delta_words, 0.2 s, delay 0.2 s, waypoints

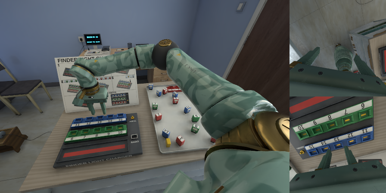R -218 385 366, -1 100 -1, -100 -1 -9, 41. L -473 239 -136, 0 100 -1, 44 0 90, 110. Base. Head -44 39. Camera 470, 0 62 78, 100 0 0

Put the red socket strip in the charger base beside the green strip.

R right 90 up 20 away 50 cw 31 L right 1 away 1 tipaway 0 B500500500 E501500
